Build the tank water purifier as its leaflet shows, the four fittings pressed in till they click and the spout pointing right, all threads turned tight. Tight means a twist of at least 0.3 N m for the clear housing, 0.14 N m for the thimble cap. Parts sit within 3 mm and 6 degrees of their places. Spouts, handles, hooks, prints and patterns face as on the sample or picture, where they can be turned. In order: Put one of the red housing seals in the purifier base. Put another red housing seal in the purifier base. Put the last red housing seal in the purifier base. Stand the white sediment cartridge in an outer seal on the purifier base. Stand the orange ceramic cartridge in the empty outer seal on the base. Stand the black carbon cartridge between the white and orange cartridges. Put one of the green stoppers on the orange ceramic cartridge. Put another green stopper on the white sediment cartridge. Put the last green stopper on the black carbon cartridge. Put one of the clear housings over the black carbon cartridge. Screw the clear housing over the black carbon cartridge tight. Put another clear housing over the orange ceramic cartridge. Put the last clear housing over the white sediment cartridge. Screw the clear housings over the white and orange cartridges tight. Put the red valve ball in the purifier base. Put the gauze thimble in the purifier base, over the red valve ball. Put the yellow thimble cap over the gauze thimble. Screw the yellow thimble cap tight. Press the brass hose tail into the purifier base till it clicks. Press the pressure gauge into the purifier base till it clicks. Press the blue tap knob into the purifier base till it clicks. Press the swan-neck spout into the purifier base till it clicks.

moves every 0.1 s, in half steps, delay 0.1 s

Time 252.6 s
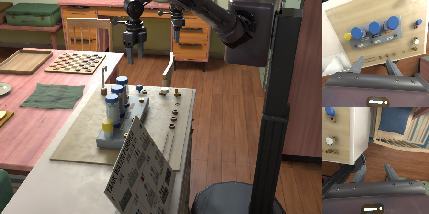C529 R523679756500600500488500599055e594593770 L477651615500600500547500588066e524569557

hold
hold
hold
hold
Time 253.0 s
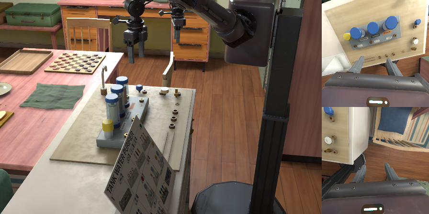C529 R523679757499600500489500599055e594593770 L478651616500600500547500588066e524569558

E502500
E515501
E541501
E573501
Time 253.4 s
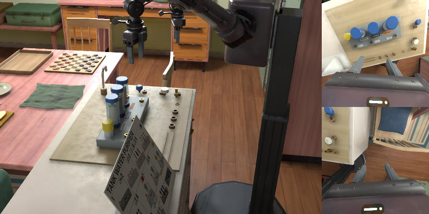C529 R523679756500600500488500599055e594593770 L478651616500600500547500588066e524569558

E604501
E628502
E643502
E649502
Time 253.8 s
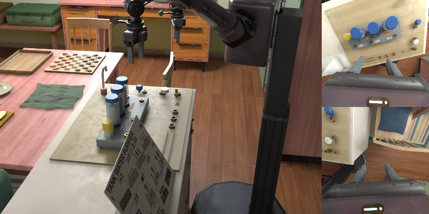C529 R523679756500600500488500599055e594593770 L478651616500600500547500588066e524569558

E644502
E628502
E603501
E570501
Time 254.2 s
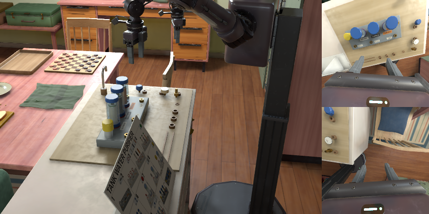C529 R523679756500600500488500599055e594593770 L478651616500600500547500588066e524569558

hold
hold
hold
hold
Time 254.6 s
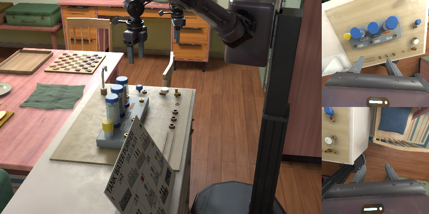C529 R523679756500600500488500599055e594593770 L478651616500600500547500588066e524569558

hold
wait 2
L512510512500498500467
L522524529500494498500
L536542549499490496500
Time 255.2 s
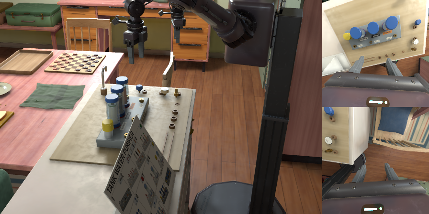C529 R523679756500600500488500599055e594593770 L480654619501600500545500589066e522570559

L545556567499488494500
L553566580501486492500
L555568582501486492500e459522563
L557568583499486494500
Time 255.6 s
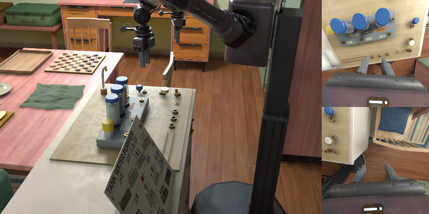C529 R523679756500600500488500599055e594593770 L489666634506600499537498593033e514574570

L557568581499484494500
L555568580499484492500
L553568580501486494500
L555570582501486494500
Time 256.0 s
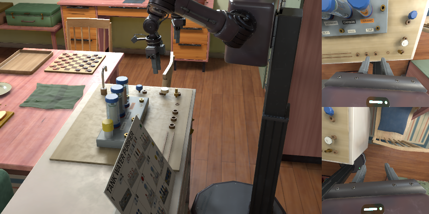C529 R523679756500600500488500599055e594593770 L501681653511599499525498597033e506583588

L555568580499484492500e483548593
L555568580497484494500
L556568578499486494500
L554566576499486494500
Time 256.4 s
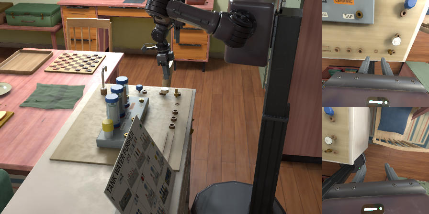C529 R523679756500600500488500599055e594593770 L514697672517599498514499599033e503595608

L547560569499486494500
L532550547501490496500
L517540523
L505520505
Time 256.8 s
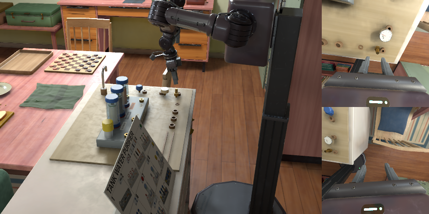C529 R523679757500600500488500599055e594593770 L522710685521598499505500600033e505605620

L503504496500500500500
hold
hold
hold
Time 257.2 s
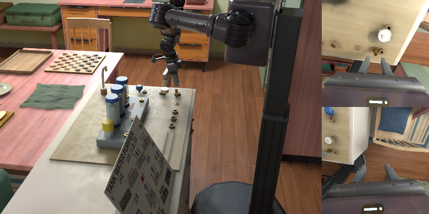C529 R523679756500600500488500599055e594593770 L523712685521598499505500600033e505606621

hold
hold
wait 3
L501500496
hold
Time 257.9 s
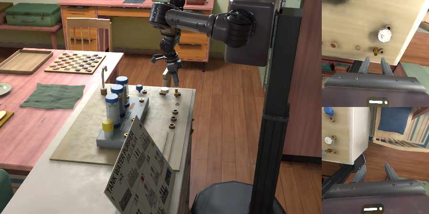C529 R523679756500600500488500599055e594593770 L522712685521598499505500600033e505606620

hold
L501498496
hold
L501500496
L502510498
L504522499
L505534497
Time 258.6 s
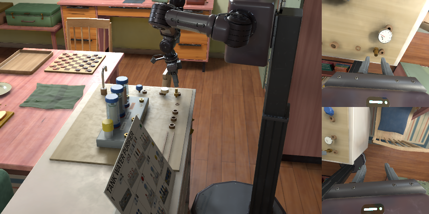C529 R523679756500600500488500599055e594593770 L522714685521598499505500600033e505608621

L503540496
L500534498
L503526496
L502514498
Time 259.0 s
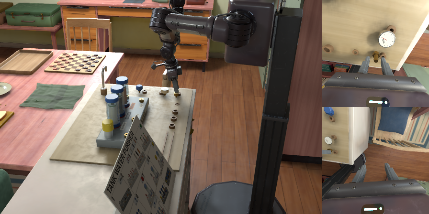C529 R523679756500600500488500599055e594593770 L522722685521598499505500600033e506613622

L502504498
hold
L501498496500500500467
hold
L500498498
hold
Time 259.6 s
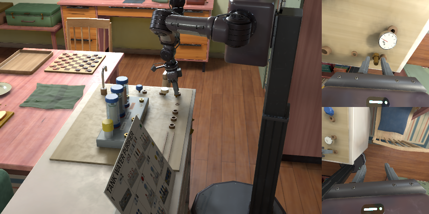C529 R523679756500600500488500599055e594593770 L523723685521598499505500600033e506613623

hold
hold
hold
hold
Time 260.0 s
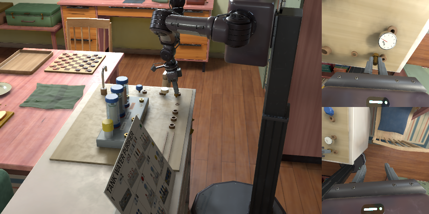C529 R523679756500600500488500599055e594593770 L523723685521598499505500600013e506613623

L501478494e500484498
L496458487500498500500e494468487
L483452461500494500500
L471456431500492500500
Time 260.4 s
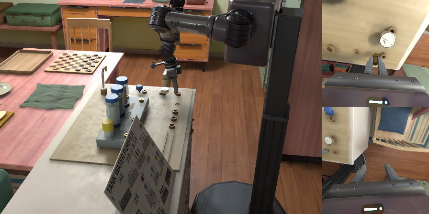C529 R523679757499600500488500599055e594593770 L521716682521598499503500600013e504607618

L456466407500488500500
L448474392500486500500
L447476388500486500500e492472396
L449476390500486500500e502470399
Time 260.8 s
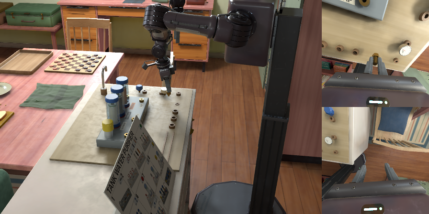C529 R523679756500600500488500599055e594593770 L510710659520598502493500600013e500601594

L449478390500484502500e510478400
L449480390500484502500e516494399
L447484388500486500500e522506400
L445486387500486500500e528520403
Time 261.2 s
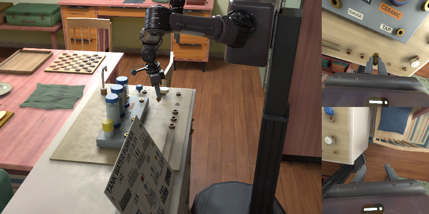C529 R523679756500600500489500599055e594594770 L498705635519598504481499598013e504598570

L445488385498484500500e530518413
L447488386498484500500
L447486390500486500500
L449486390500486500500
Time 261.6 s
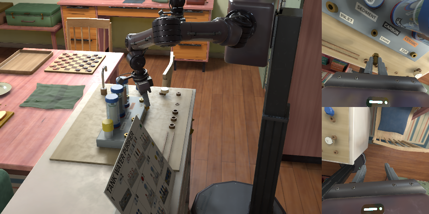C529 R523679756500600500488500599055e594593770 L485703610519598507470500595013e512601552

L452488398500486500500
L456490409498486500500
L467492433498490500500e507492493
L480496457500494500500
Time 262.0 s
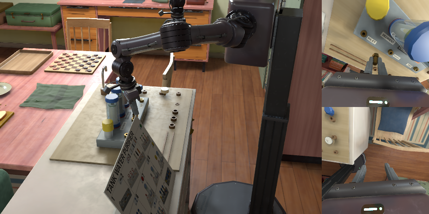C529 R523679756500600500488500599055e594593770 L475701590519598509461500592013e517601545

L481502459500496502500
L479508451500494500500
L479518451500492500500e496520501
L481526459e494522503
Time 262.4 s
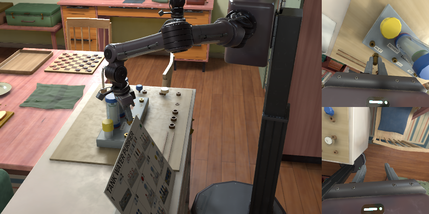C529 R523679756500600500488500599055e594594770 L470703580519598510457500590013e518603543

L491524477498498500500e491514507
L499516494
L502510502
L504506503
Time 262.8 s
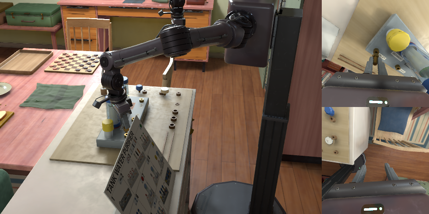C529 R523679756500600500488500599055e594594770 L469708577519598509456500590013e517605544

L504502501
hold
hold
hold
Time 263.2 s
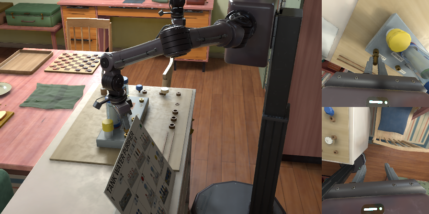C529 R523679756500600500488500599055e594594770 L469708577519598509456500590013e517605544

L502498500
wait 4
L504498501
L504498503
hold
hold
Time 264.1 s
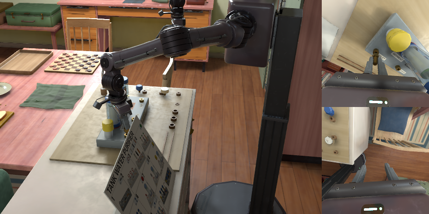C529 R523679756500600500488500599055e594594770 L469708578519598509456500590013e517605544

hold
L502500500500496500500
L502504500500494498500
L502506498
L502506498
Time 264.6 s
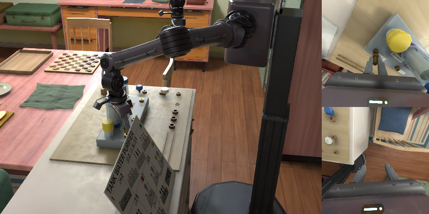C529 R523679756500600500488500599055e594594770 L469709578520598510453501588013e517606545

L502506500e496512501
L502506500e495516503
hold
hold
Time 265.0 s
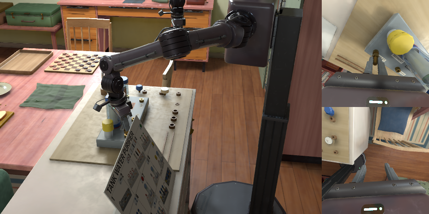C529 R523679756500600500488500599055e594594770 L469711578520598509453501589013e517608545

hold
L504506501
L506516501
L506522501
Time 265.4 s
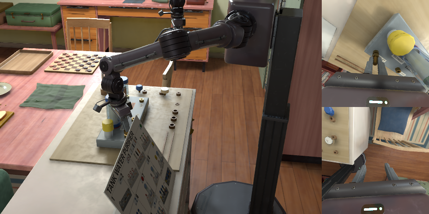C529 R523679756500600500488500599055e594594770 L469712578520598510453501589013e516609545

L506526501
L506534501
L506542501
L508542499
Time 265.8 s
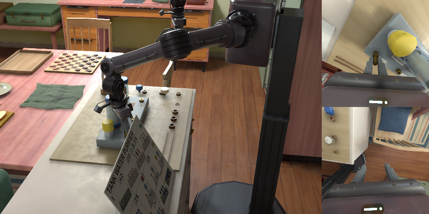C529 R524679756499600500488500599055e594593770 L469713578519598509453501588013e516609546

hold
L496504497500500500500
hold
hold
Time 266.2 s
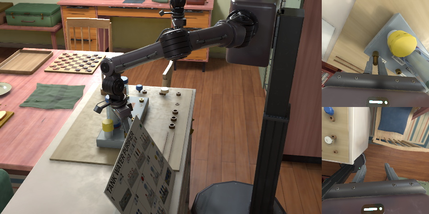C529 R523679756500600500488500599055e594594770 L469713578519598509453501588013e516609545

hold
hold
L498502500
L498500498
